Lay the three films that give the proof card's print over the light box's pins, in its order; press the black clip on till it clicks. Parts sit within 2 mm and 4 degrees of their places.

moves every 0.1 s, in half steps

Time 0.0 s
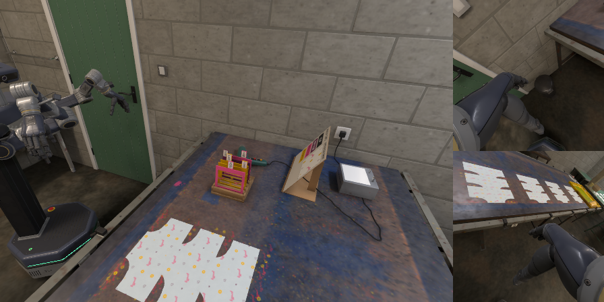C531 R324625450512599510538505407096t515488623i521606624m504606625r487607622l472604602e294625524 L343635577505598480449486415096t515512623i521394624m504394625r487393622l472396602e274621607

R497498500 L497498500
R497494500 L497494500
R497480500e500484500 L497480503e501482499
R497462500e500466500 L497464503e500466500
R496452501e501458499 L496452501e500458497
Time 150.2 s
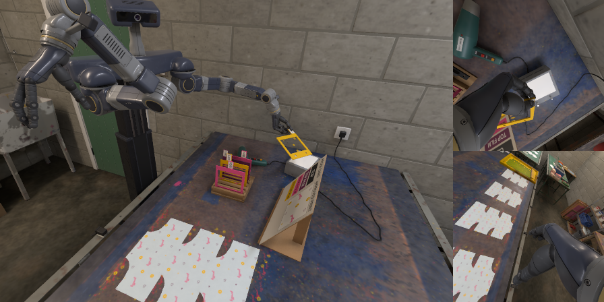C531 R408553368515599496448505414096t515488623i521606624m504606625r487607622l472604602e448559427 L601638542587536466530407477000t515458624i524447625m506445625r490457556l478458551e502589594

L539534543484470485500e493542495
L540538536485470484500e497546487
L541544531490470482500
L541554525490472482500
L537560521491474484500
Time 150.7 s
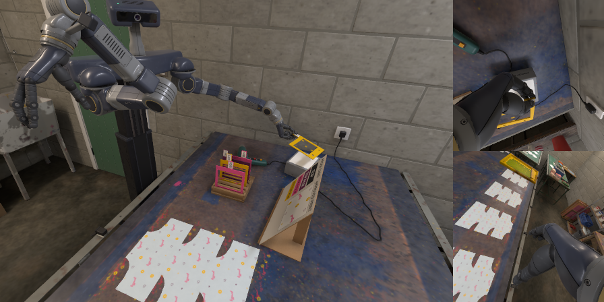C531 R408553368515599496448505414096t515488623i521606624m504606625r487607622l472604602e448559427 L614650553598519489519402496000t515458624i524447625m506445625r490457556l478458551e502601590

L522556513495482488500
L508544506498492494500
L501522501
L497504500
Lt509459475i494522488m498521488
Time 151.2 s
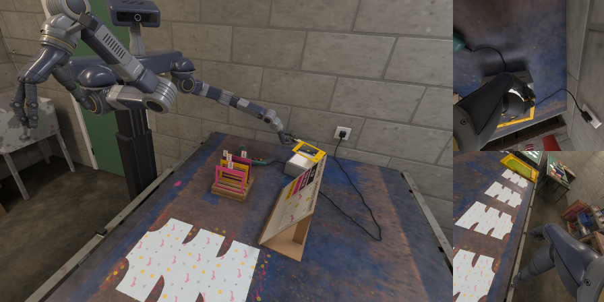C531 R408553368515599496448505414096t515488623i521606624m504606625r487607622l472604602e448559427 L616658554599515494515401498000t515458624i524447625m506445625r490457556l478458551e503606586

L496498498500498500500
hold
hold
L497496500
hold
L497494500
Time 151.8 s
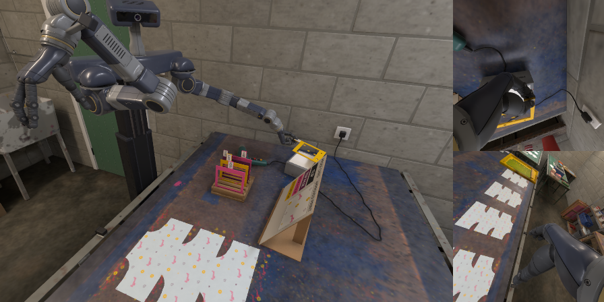C531 R408553368514599496448505414096t515488623i521606624m504606625r487607622l472604602e448559428 L616659554599515495515401498000t515459624i523447625m507445625r490457556l478458551e503607585

L496492498
hold
hold
hold
L496514501499504501500
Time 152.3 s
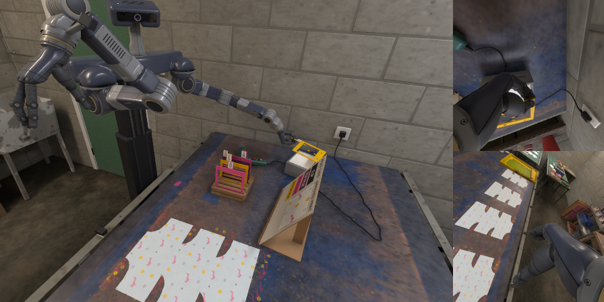C531 R408553368515599496448505414096t515488623i521606624m504606625r487607622l472604602e448559427 L616658554599515495515401498000t515459624i523447625m507445625r490457556l478458551e503606586

L496528501500506503500
L494520500
L496504498
hold
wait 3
L497498500
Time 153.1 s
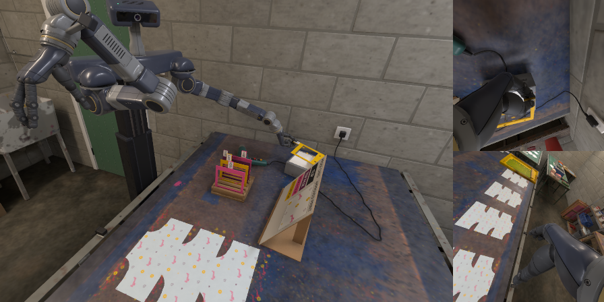C531 R408553368515599496448505414096t515488623i521606624m504606625r487607622l472604602e448559427 L616662554598517493516401498000t515459624i523447625m507445625r490457556l478458551e503608585

hold
L496498498
hold
hold
L497508500499500501500
L497518500
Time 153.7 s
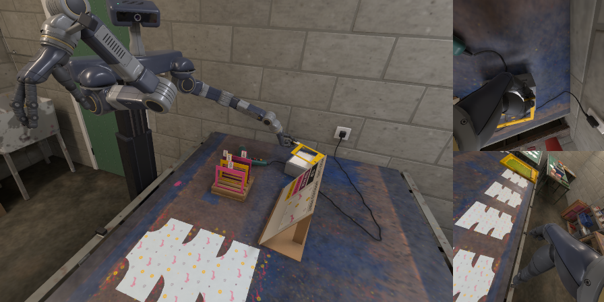C531 R408553368515599496448505414096t515488623i521606624m504606625r487607622l472604602e448559427 L616663554598517493517401498000t515459624i523447625m507445625r490457556l478458551e503608584

L496524498
L497526500500500497500t510459475m498521487
L496530501498500494500
L494530502496500496500
L496518501497500497500
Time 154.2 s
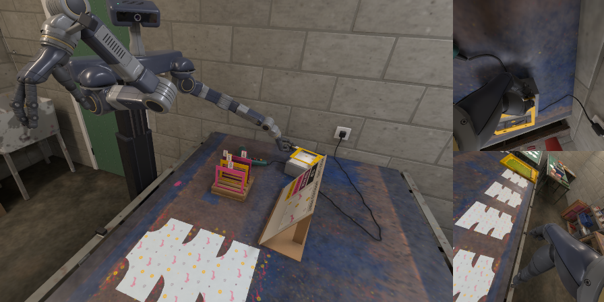C531 R408553368514599496448505414096t515488623i521606624m504606625r487607622l472604602e448559428 L616672554599514492514401500000t515458624i523446625m506446625r490457556l478458551e502612582

hold
hold
hold
L500496500
L501496501
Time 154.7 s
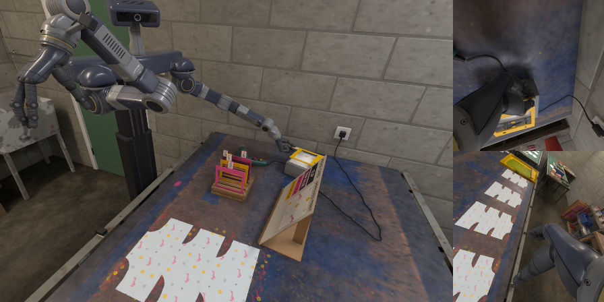C531 R408553368515599496448505414096t515488623i521606624m504606625r487607622l472604602e448559428 L616672554599514492514401500000t516458624i523446626m506446625r490457556l478458551e502613581

hold
L499498501
L499498501
L500498503
hold
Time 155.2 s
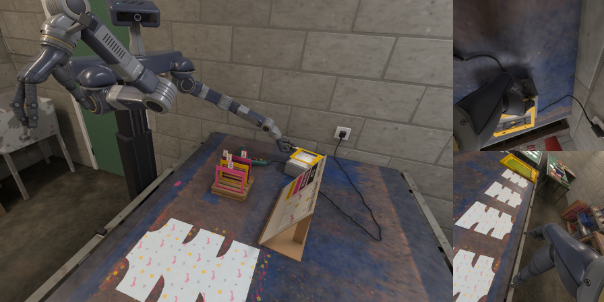C531 R408553368515599496448505414096t515488623i521606624m504606625r487607622l472604602e448559428 L617673555599514492514401500000t516458624i523446626m506446625r490457556l478458551e502613581

hold
L497496497
hold
L497496497
hold
hold
L499498496
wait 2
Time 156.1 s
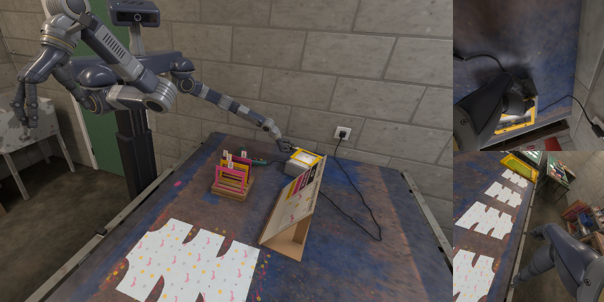C531 R408553369515599496448505414096t515488623i521606624m504606625r487607622l472604602e448559428 L617673555599514492514401500000t516458624i524446626m506446625r490457556l478458551e503612581

hold
L497512497501500501500t504478491i497512495m499511495
L497526497503500503500t499500500i500501500m500501500
L499520499503500503500t500501500i500499500m500498500
Lt500503500i500498500m501497500
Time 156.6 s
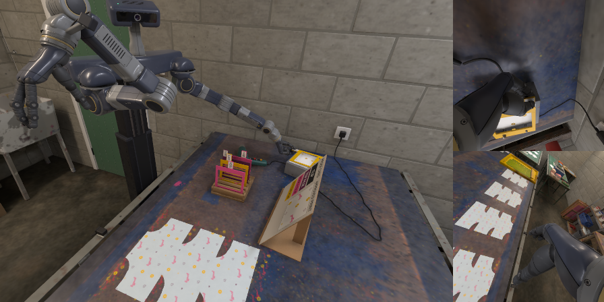C531 R408553368515599496448505414096t515488623i521606624m504606625r487607622l472604602e448559428 L617677555598516493516401499001t515460625i524444626m506444626r490457556l478458551e503613578

Lt500503499i500497499m500497499
Lt500509499i500493499m500493499r500501502l500501501
Lt500510500i500491500m500492500r500503503l500500503
Lt500507500i500494500r500502506l500501504
Lm500498500r500501504l501503504
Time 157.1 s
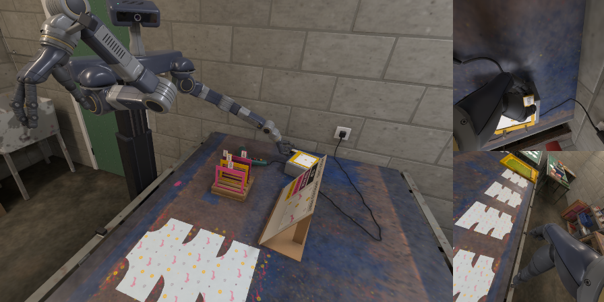C531 R408553368514599496448505414096t515488623i521606624m504606625r487607622l472604602e448559427 L617677554598516493516401499020t515470624i524435625m506435625r490460560l478459554e504613578

L493498501i500501500r500500503l501502505
L475496514r500500502
L454494527500502503500t500500501r500500502
L435484520499512508500r500500502l500500502
L425474500502522514500r500500502
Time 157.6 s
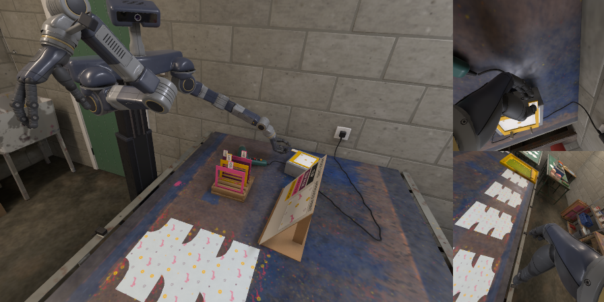C531 R408553368514599496448505414096t515488623i521606624m504606625r487607622l472604602e448559427 L606675558597521487521402498019t515470625i524436626m506436625r490460564l478461559e496614588

L428470479503528519500r500500502e476468551
L439468461504532520500r500500502
L446468451506532519500
L451468450507532520500
L451468450507534520500
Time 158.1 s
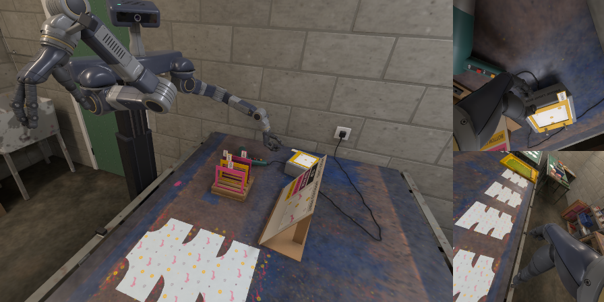C531 R408553368514599497448505414096t515488623i521606624m504606625r487607622l472604602e448559427 L591668547586537464535407486019t515470625i524436626m506436625r490460566l478461560e493605597

L451466447506534519500
L452466446507532517500
L455466446509534516500
L455466446512534516500
L452468446512532516500
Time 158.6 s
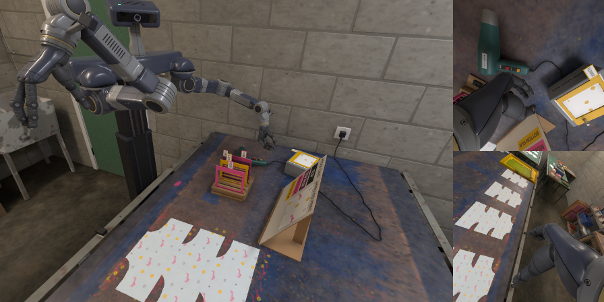C531 R408553368515599496448504414096t515488623i521606624m504606625r487607622l472604602e448559427 L576659531561556443542417464019t515470625i524436626m506436625r490460566l478461560e498596597

L452468446513532515500
L454468448513532515500
L454468448515532514500
L454468448516532512500
L452468449518530511500
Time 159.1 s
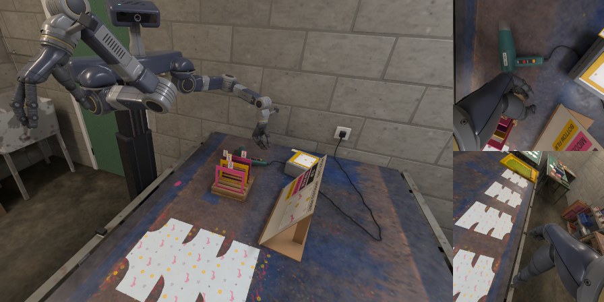C531 R408553368514599496448504414096t515488623i521606624m504606625r487607622l472604602e448559427 L563651516533571438538430440019t515470625i524436626m506436625r490460566l478461560e507586590

L452468449519530510500
L452470452521530508500
L451470450521530508500
L451470450522530507500
L449470452522528504500
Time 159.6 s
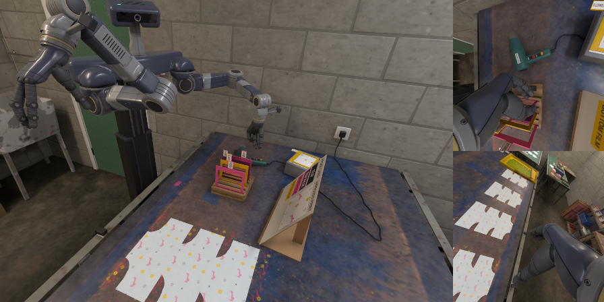C531 R408553368514599496448504414096t515488623i521606624m504606625r487607622l472604602e448559427 L549644502511585448522447418019t515470625i524436626m506436625r490460566l478461560e516577576

L449470452524528503500
L448472450524528503500
L445474450525528502500
L445476450524528500500
L444480446523528499500e507466405
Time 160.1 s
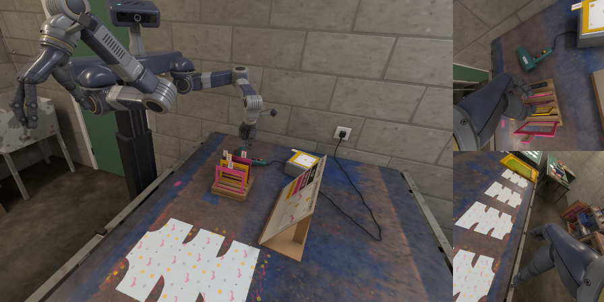C531 R408553368514599496448505414096t515488623i521606624m504606625r487607622l472604602e448559427 L534637488498595468499468405019t515470625i524436626m506436625r490460566l478461560e522568555

L442482444524528497500e498452395
L441484443524528494500e488452390
L441488443523528496500e480462390
L441498443522528494500e472476391
L445510447519526494500e468488398
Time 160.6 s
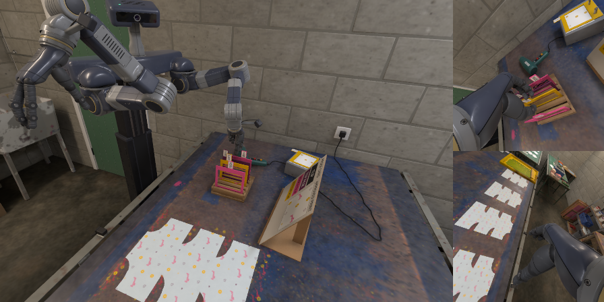C531 R408553368515599496448505414096t515488623i521606624m504606625r487607622l472604602e448559427 L520635474497599489474489404019t515470625i524436626m506436625r490460566l478461560e518557525

L462524464513518497500e471496422
L478532482507510496500e483508454
L490522495501506499500e494512478
L499506501500502500500
L500500503
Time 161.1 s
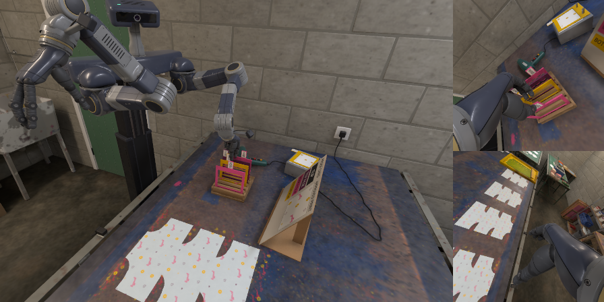C531 R408553368515599497448505414096t515488623i521606624m504606625r487607622l472604602e448559427 L515640469498600497464497407019t515470625i523436626m506436625r490460566l478461560e514557514

hold
hold
hold
L500500503
L501500504
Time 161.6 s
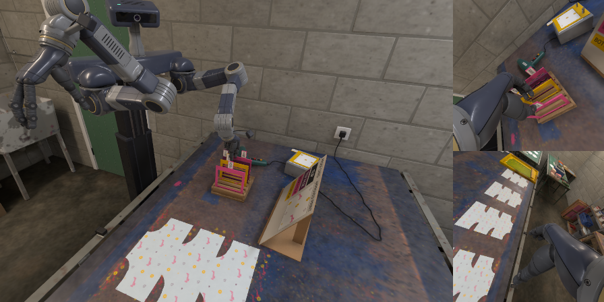C531 R408553368515599497448505414096t515488623i521606624m504606625r487607622l472604602e448559427 L515641469498600497464497407019t515470625i524436626m506436625r490460566l478461560e514558513

hold
hold
hold
L491512502
L487524501
L490528501
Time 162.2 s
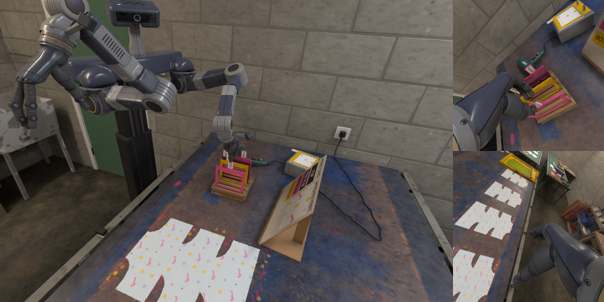C531 R408553368515599497448505414096t515488623i521606624m504606625r487607622l472604602e448559427 L514643469498600497464496407019t515470625i524436626m506436625r490460566l478461560e514559513

L496526501
L499526501
L499522501
L500512503
L500502503
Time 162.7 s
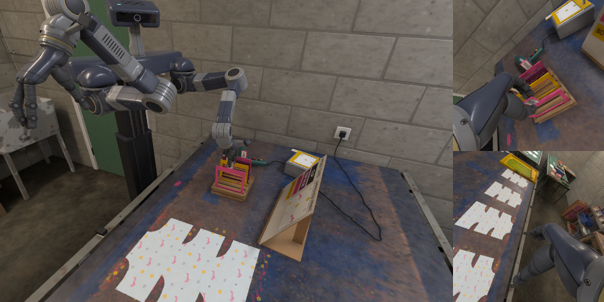C531 R408553368515599497448505414096t515488623i521606624m504606625r487607622l472604602e448559427 L513650469498600497464497407019t515470625i523436626m506436625r490460566l478461560e514563511

hold
Lt500495500i500505500m500504500
Lt500494500
Lt500494500i500506500m500505500
Lt500494500i500506500m500505500
Lt500495500i500506500m500505500
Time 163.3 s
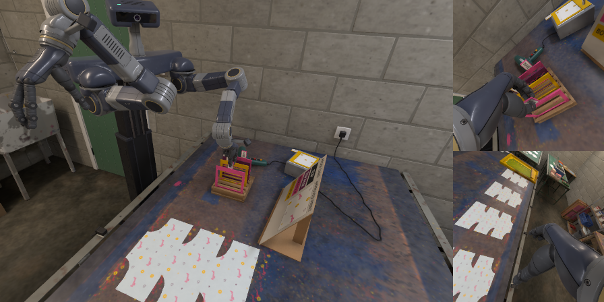C531 R408553368515599497448505414096t515488623i521606624m504606625r487607622l472604602e448559427 L513650469498600497464496407007t515464625i524443626m506441625r490460566l478461560e514563511

Lt500495500i500506500m500505500
Lm500505500
Lt500499499i500501499m500505500
Lt500495499i499504499m501500500
Lt502479492i497511496m500506496r500500499l501500499
